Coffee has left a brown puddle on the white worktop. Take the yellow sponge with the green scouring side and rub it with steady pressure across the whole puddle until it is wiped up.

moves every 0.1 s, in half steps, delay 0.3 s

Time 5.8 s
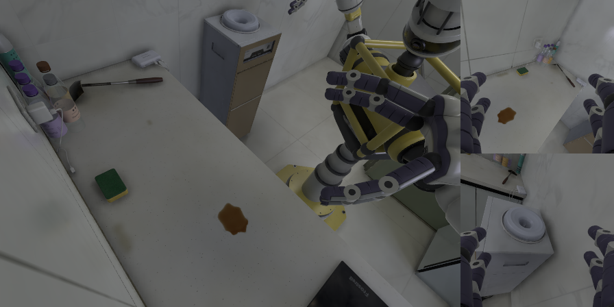C553 R597618625412541475457456579202t530383735i529616735m471616735r471384735e744676633 L565581323411537525512465593202t529617735i529383734m471383734r471617734e710608226

hold
R500496500e510490497 L500496500
R500486500e522470494 L500486500e510482503
R503474500e529452492 L503474500e516464505
R503464500e530440490 L503462500e518450506
R502456501e528434493 L503454500e518442506
R500446500e522428497 L500446500e518432509
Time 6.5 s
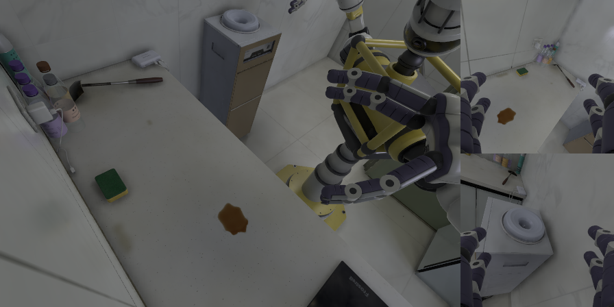C553 R597616625412540475457456579202t530383735i529616735m471616735r471384735e746673633 L565579323411537525512465593202t529617735i529383734m471383734r471617734e710606227

R500446500e517434498 L500446500e516436509
R500458500e515448496 L500458500e511448506
R500464500e514456495 L498464499e509456502
R500458500e512452497 L500460500e509454502
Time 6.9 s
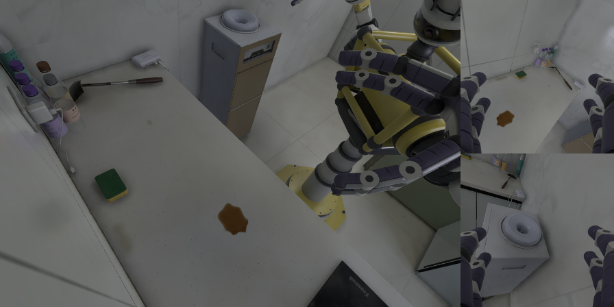C553 R597606625412541475457456579202t530383735i529616735m471616735r471384735e751658632 L565568323411537525512465593202t529617735i529383734m471383734r471617734e714594228

R500456500e511450496 L502458501e509452504
R500460500e510452497 L499460502e508454503
R500464500e510456497 L498462499e506456502
R499462502e510454497 L500462500e506456502
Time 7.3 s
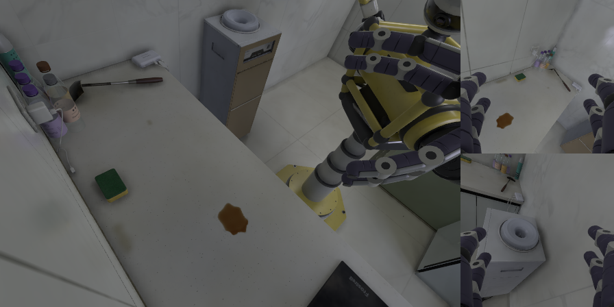C553 R597597625412541475457456579202t530383735i529616735m471616735r471384735e754647632 L565560323411537525512465593202t529617735i529383734m471383734r471617734e716583229

R499458502e510452497 L500458500e506454502
R500460500e510452497 L500460500e506454502
R500460500e510452497 L500460500e506456502
R500462500e511454496 L500462500e506458502
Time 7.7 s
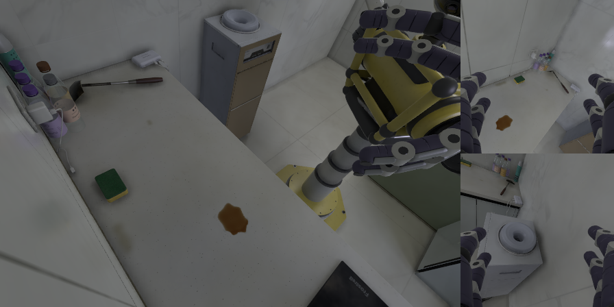C553 R597589625412541475457456579202t530383735i529616735m471616735r471384735e755636631 L565552323411537525512465593202t529617735i529383734m471383734r471617734e718573230

R500464500e508456496 L500466500e506460502
R500464500e508456496 L500464500e506458502
R500464500e512454494 L500464500e504458501
R500472500e514456491 L500470500e504462498
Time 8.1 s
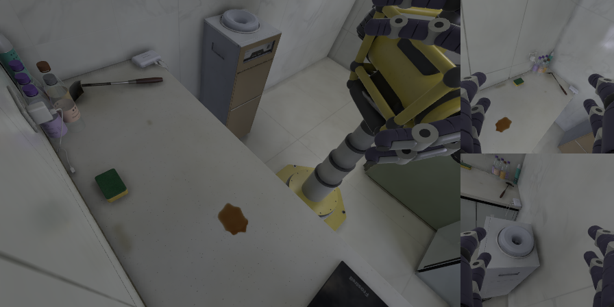C553 R597580625412541475457456579202t530383735i529616735m471616735r471384735e757626631 L565543323411537525512465593202t529617735i529383734m471383734r471617734e719563230

R500484500e513470492 L498484499e503476500
Re508486496 Le502490501
hold
hold
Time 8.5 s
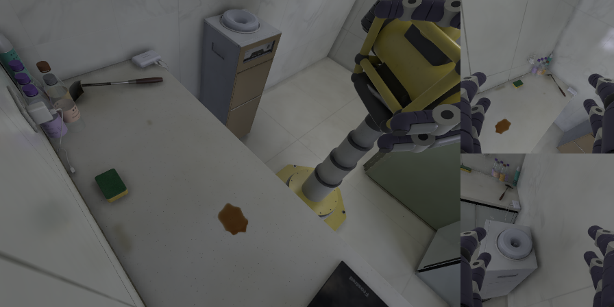C553 R597573625412541475457456579202t530383735i529616735m471616735r471384735e759616630 L565536323411537525512465593202t529617735i529383734m471383734r471617734e720554231

R500498500
hold
L498506499t500490500i500510500m500510500r500490500
L492524491502500504500t500488500i500512500m500512500r500488500
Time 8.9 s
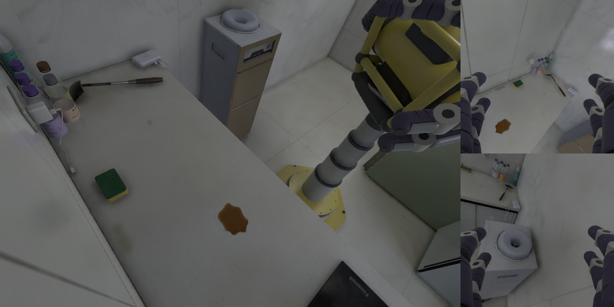C553 R597574625412541475457456579202t530383735i529616735m471616735r471384735e760614629 L565537323411537525512465593202t529617735i529383734m471383734r471617734e720553231

L484544485505502506500t500489500i500511500m500511500r500489500
L476558482505502506500t500493500i500511500m500511500r500489500
L472564481505502506500t500495500i500511500m500511500r500489500
L474558485505500506500t500495500i500511500m500511500r500489500e449612474
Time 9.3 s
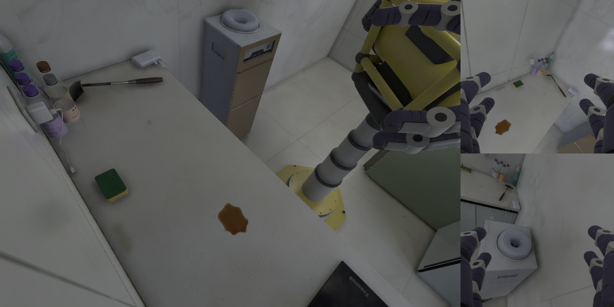C553 R597574625412540475457456579202t530383735i529616735m471616735r471384735e760614629 L564540322410536525512465593187t529606735i529394735m471394735r471606735e719556229

L476550489t500494500i500511500m500511500r500489500e455586484
L480536490503498500500t500492500i500511500m500511500r500489500e462562491
Re502498501 L484534495501498498500t500492500i500511500m500511500r500489500e454566495
L482534494t500492500i500504500m500504500r500496500e437584498
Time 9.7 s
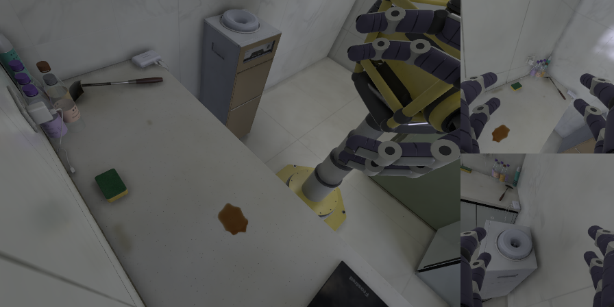C553 R597573625412540474457456579202t530383735i529616735m471616735r471384735e760614629 L558552319409530529516462591166t529599735i529407735m471407735r471593735e709581222

L479536494502500501500t500491500i500504500m500504500r500496500e430598503
L460560493504498498500t500491500e454578505
L450572490502496497500t500499500i500508500m500508500r500492500e479552504
R502500501 L441576496501496496500t500502500i500501500m500501500r500499500e482526504
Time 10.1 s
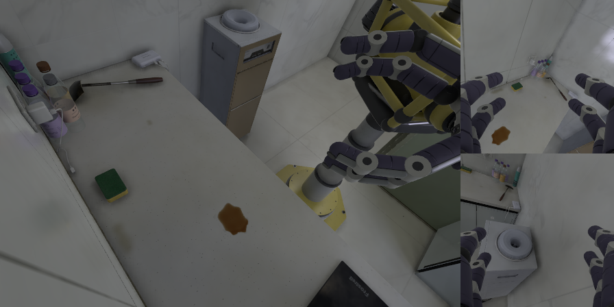C553 R597573625412540475457456579202t530383735i529616735m471616735r471384735e760614629 L554558318409529529517461590146t529588735i529417735m471417735r471583735e696599221

R498500499 L434576495500494493500t500496500i500507500m500507500r500493500e475506504
L440562500502494491500t500496500i500497500m500497500r500503500e448522509
L444556505500492490500e422540517
L441554506498492489500i500496500m500496500r500504500
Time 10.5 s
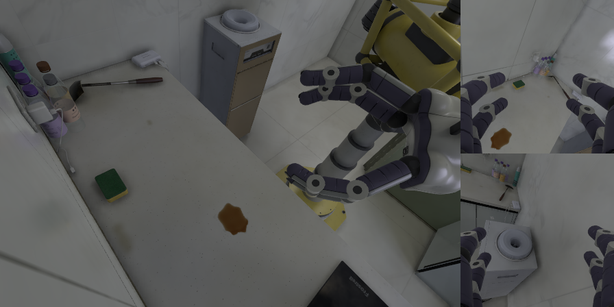C553 R597573625412541475457456579202t530383735i529616735m471616735r471384735e760614629 L543573316409531529514458590137t529585735i529422735m471422735r471578735e689612222

R498500499 L436552509495492486500
L424556515495490484500
L413560522494488481500
L409562524494486478500
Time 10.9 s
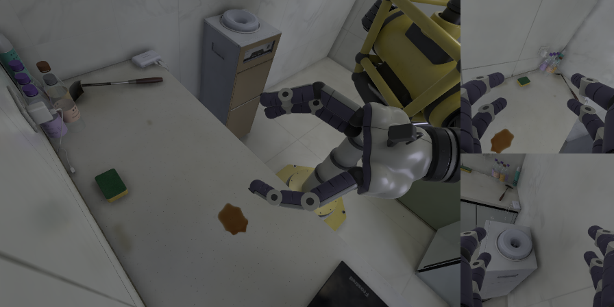C553 R597573625412541475457456579202t530383735i529616735m471616735r471384735e760614629 L530586317411538525507458590135t529581735i529420735m471420735r471580735e675619225

L412554524493486480500
L412552527491486478500
L410554530491484478500
L409554532491482478500
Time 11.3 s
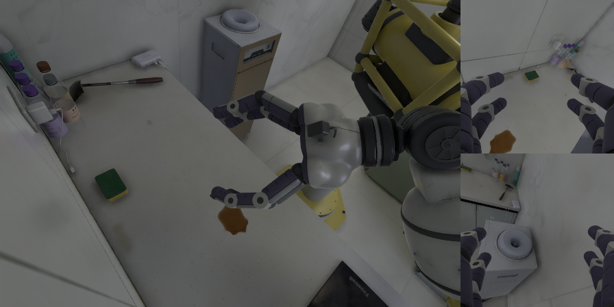C553 R597573625412541475457456579202t530383735i529616735m471616735r471384735e760614629 L512599321416551516494461592135t529581735i529420735m471420735r471580735e648628235

L409554532490482480500e395478577
L409554532490482480500e406476575
L409556532489482482500
L410558533490484483500
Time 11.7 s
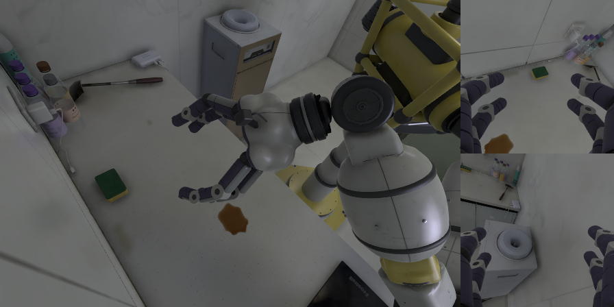C553 R597573625412541475457456579202t530383735i529616735m471616735r471384735e760614629 L494611326424565505479469593135t529581735i529420735m471420735r471580735e624628251

L410560533492484484500
L413562530491482486500
L413562530490482487500
L416564529491482488500
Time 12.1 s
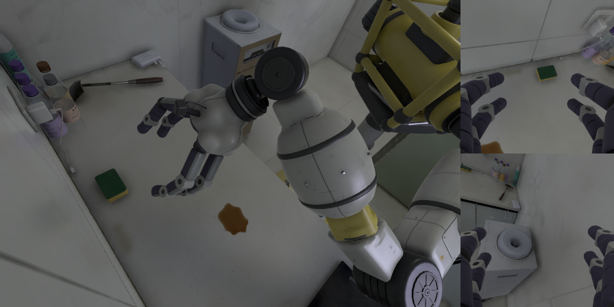C553 R597573625412541475457456579202t530383735i529616735m471616735r471384735e760614629 L475624332436576491464480591135t529581735i529420735m471420735r471580735e604623268

L416568529493484490500
L418568526493484492500
L421570526492484494500
L422572524492484497500
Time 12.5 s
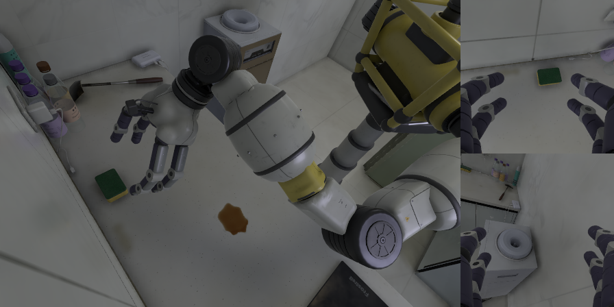C553 R597573625412541475457456579202t530383735i529616735m471616735r471384735e760614629 L457638338448583479450491586135t529581735i529420735m471420735r471580735e588618289

L434566521494488498500
L452550514496492502500
L474528508496496505500
L489512502
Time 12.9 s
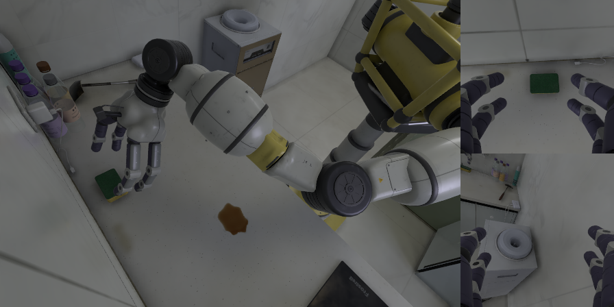C553 R597573625412541475457456579202t530383735i529616735m471616735r471384735e760614629 L441653342459586470440499580135t529581735i529420735m471420735r471580735e578613313

hold
L500502497
L500500497502500501500
L500500500
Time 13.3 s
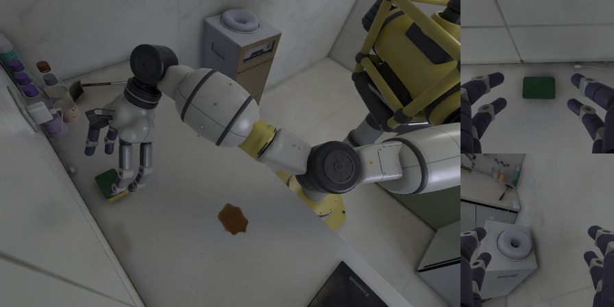C553 R597573625412541475457456579202t530383735i529616735m471616735r471384735e760614629 L436658344460585466437501578135t529581735i529420735m471420735r471580735e575611325

hold
hold
L492514497t500492500i500506500m500506500r500494500
L484530491t500487500i500512500m500512500r500488500
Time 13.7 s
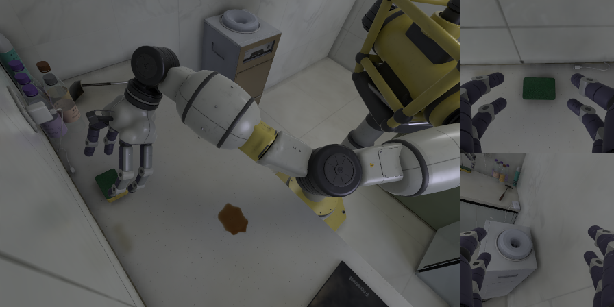C553 R597573625412540475457456579202t530383735i529616735m471616735r471384735e760614629 L436658344459585467437500578135t529581735i529420735m471420735r471580735e575612323

L475546484
L473552480t500496500i500508500m500508500r500492500
L476548482t500505500i500503500m500503500r500497500e499504512
L481540486t500499500i500506500m500506500r500494500e500500503
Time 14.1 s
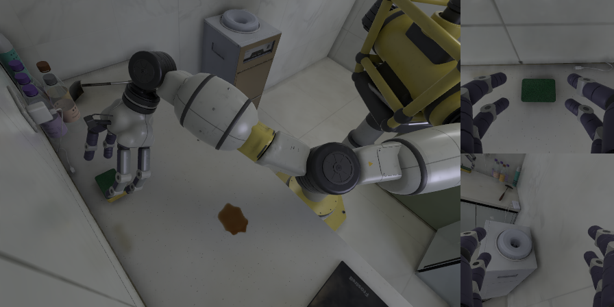C553 R597573625412541475457456579202t530383735i529616735m471616735r471384735e760614629 L434662343459585467437500578118t529571735i529428735m471428735r471572735e575612325

L484528488t500487499i500519498m500519498r500481498
L488520489t500497500i500504500m500504500r500496500
L495512494t500501500i500494500m500494500r500506500
Lt500506500m500487501r500513501
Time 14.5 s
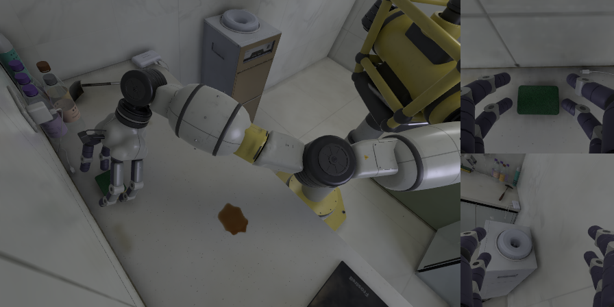C553 R597573625412541475457456579202t530383735i529616735m471616735r471384735e760614629 L429672339460585467437500578110t529570735i529435735m471435735r471565735e574612329

Lm500492500r500508500
L498500499m500498500r500502500
hold
hold
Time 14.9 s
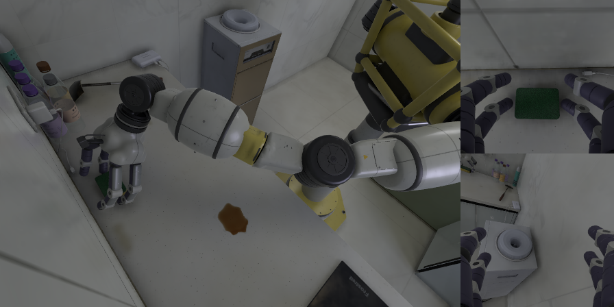C553 R597573625412541475457456579202t530383735i529616735m471616735r471384735e760614629 L428674338459585467437500578108t529568735i529434734m471433735r471567735e574613330

Lt500494500i500506500m500506500r500494500
Lt500488500i500512500m500512500r500488500
L500500500t500488500i500512500m500512500r500488500
Lt500488500i500512500m500512500r500488500
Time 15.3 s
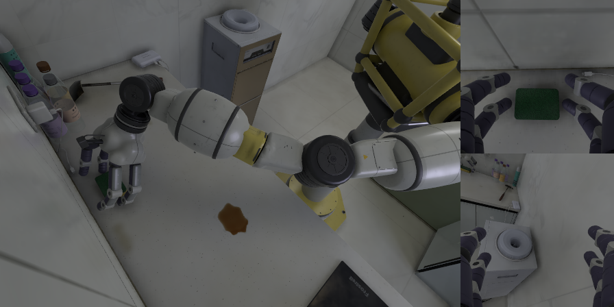C553 R597573625412541475457456579202t530383735i529616735m471616735r471384735e760614629 L428674338459585467437500578110t529568735i529433734m471432735r471568735e574613330

Lt500488500i500512500m500512500r500488500
Lt500497499i500504499m500505499r500495499
Lt500489498i500517497m500519497r500481497
Lt500496499i500506499m500507499r500493499
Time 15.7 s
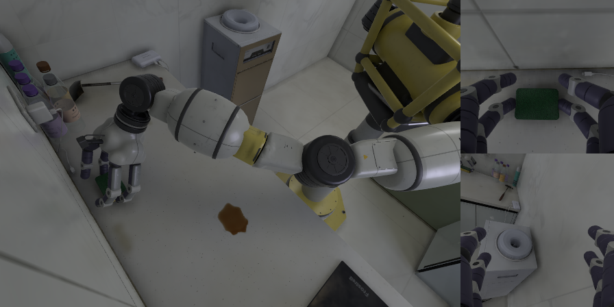C553 R597573625412541475457456579202t530383735i529616735m471616735r471384735e760614629 L428674338459585467437500578080t529553735i529447734m471444735r471556735e574613330

Lt500485497i500519496m500521496r500479496
Lt500498500i500503500m500507499r500493499
Lt500504502i500493503m500503501r500497501
Li500488503
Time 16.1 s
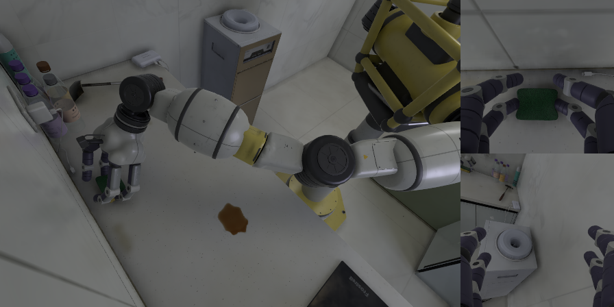C553 R597573625412541475457456579202t530383735i529616735m471616735r471384735e760614629 L428674338459585467437500578058t529543733i529460733m471451734r471549734e574613330

Lt500505501
Li500497500
Lm500505499r500495499
L500498500m500504499r500496499
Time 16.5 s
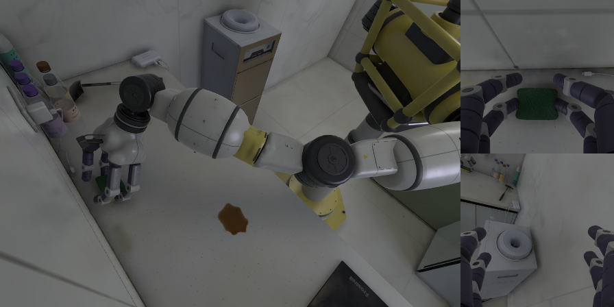C553 R597573625412541475457456579202t530383735i529616735m471616735r471384735e760614629 L428674338459585467437500578063t529545735i529456734m471451735r471549735e574613330

L500480500t500494499i500508498m500511497r500489497
L504460501t500497500i500503500m500502499r500498499
L528446499500502500500t500492499i500512498m500515497r500485497
L555446496501504498500t500500501i500500501m500503500r500497500
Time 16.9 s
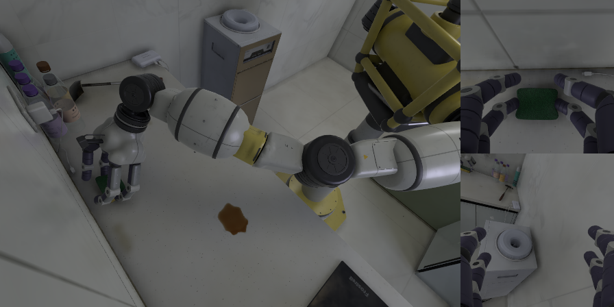C553 R597573625412541475457456579202t530383735i529616735m471616735r471384735e760614629 L428673338459585467437500578065t529545734i529455734m471451735r471549735e574613330

L580468493501506498500t500492498i500510498m500515497r500485497
L593490492502506497500t500504501i500494502m500503500r500496500
L602506494504508495500i500494501m500505500
L605504494503510492500r500497500
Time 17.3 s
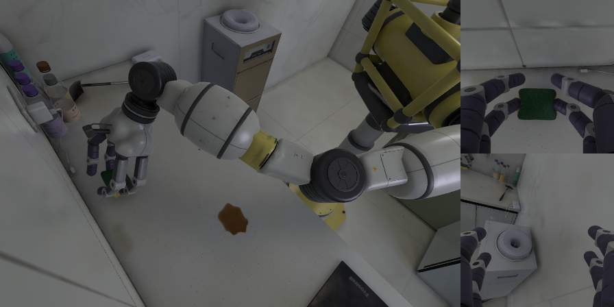C553 R597573625412540474457456579202t530383735i529616735m471616735r471384735e760614629 L436662338457584467439500579052t529540734i529463733m471454735r471546735e576612319

L606504492504510491500
L606502495503508490500m500507499r500494499
L608504493503508490500r500493499e545524434
L606504495503508490500m500508498
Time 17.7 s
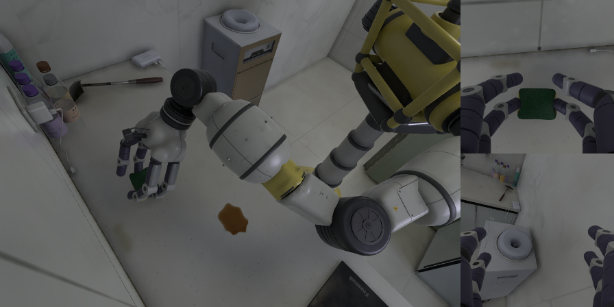C553 R597573625412540474457456579202t530383735i529616735m471616735r471384735e760615629 L458662337454584471445499583060t529543735i529458734m471453735r471546735e586620295

L606508495503508490500m500508498r500492499
L605512493502508491500m500509498
L601522495502506491500r500492498
L594532495
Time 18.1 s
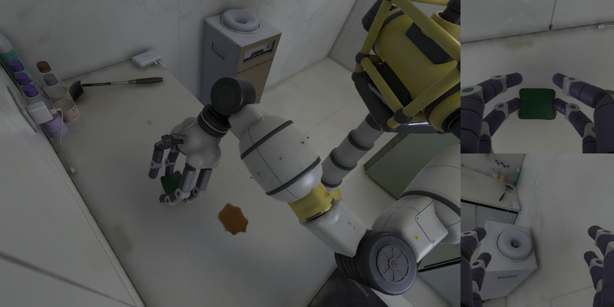C553 R597573625412540475457456579202t530383735i529616735m471616735r471384735e760614629 L480662336454585475451499587060t529543735i529457734m471455735r471545735e597625278

L572532497502500491500m500508498r500492498
L552526497
L527516498m500508498
L509508502
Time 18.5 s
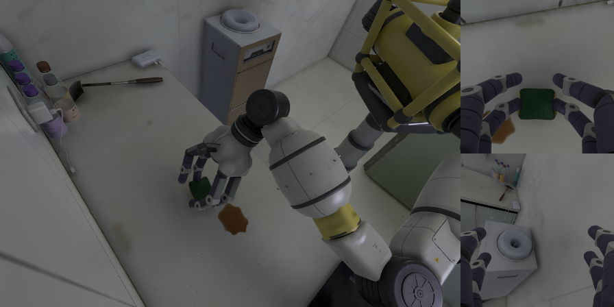C553 R597573625412540475457456579202t530383735i529616735m471616735r471384735e760614629 L501667335454586478454499589060t529543735i529457734m471456735r471543735e608629266

hold
Lr500492498
L500502500
L500514500
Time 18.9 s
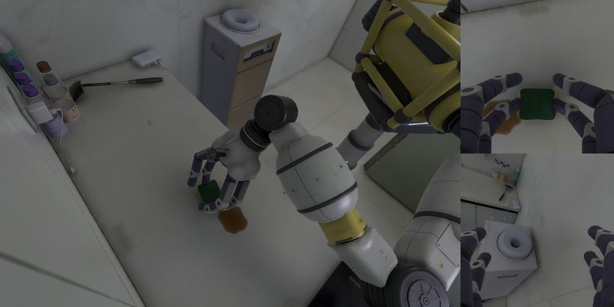C553 R597573625412541475457456579202t530383735i529616735m471616735r471384735e760614629 L506670335456587478454500589060t529543735i529457734m471457734r471543735e611631263

L501526498
L504530491
L510526480
L520518460
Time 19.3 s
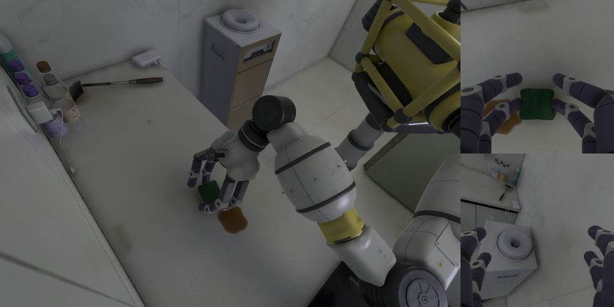C553 R597573625412541475457456579202t530383735i529616735m471616735r471384735e760614629 L506672335457588478454500589060t529543735i529457734m471457734r471543734e611631263

L530510440m500507499
L535506429501500498500
L537506428m500507500r500490499
L537504428
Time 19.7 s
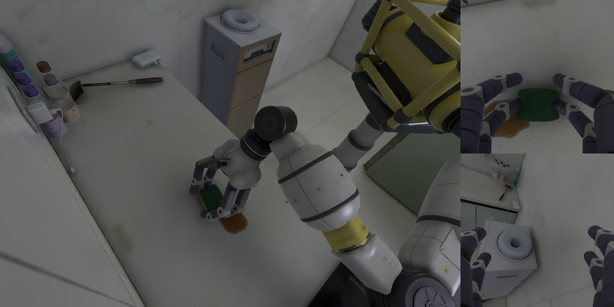C553 R597573625412540475457456579202t530383735i529616735m471616735r471384735e760614629 L509675329457587478454500589060t529543735i529457734m471458734r471544734e615633260

L538504426
L537504428m500506499r500489498
L537504430
L544504451r500488498
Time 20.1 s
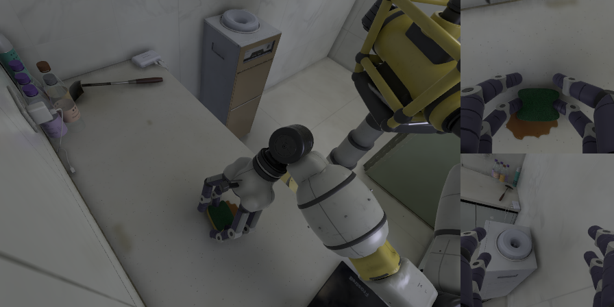C553 R597573625412540475457456579202t530383735i529616735m471616735r471384735e760614629 L517675315457588479454499589060t529543735i529457734m471458735r471545735e627631249

L548504479500500497500m500505499
L527504518r500488498
L496504552r500488498
L473506570m500507498
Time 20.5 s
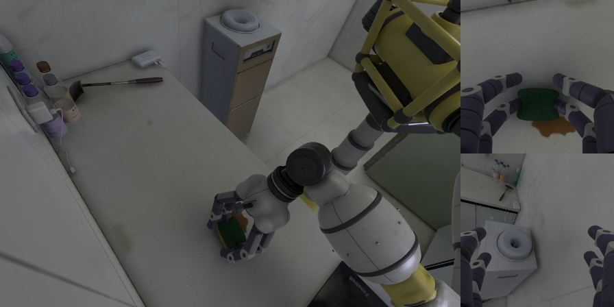C553 R597573625412540475457456579202t530383735i529616735m471616735r471384735e760614629 L525675303457588479454499589060t529543735i529457734m471458735r471544735e641627239

L465504574m500509498r500492498
L463504572m500511498
L466504572r500494499
L490504563m500512497r500495499
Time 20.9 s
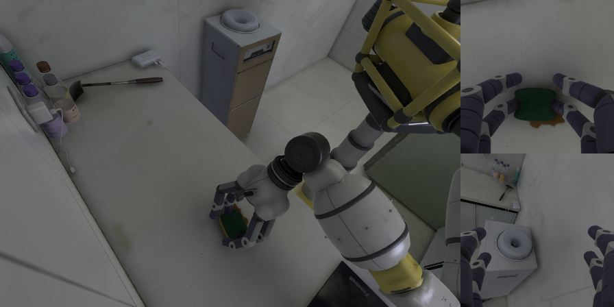C553 R597573625412541475457456579202t530383735i529616735m471616735r471384735e760614629 L524676313458588479454500589061t529543735i529457734m471453735r471539734e636629243

L516502549m500513497r500496499
L534502508m500513497r500496499
L539504464m500512498r500496499
L541504436m500511498
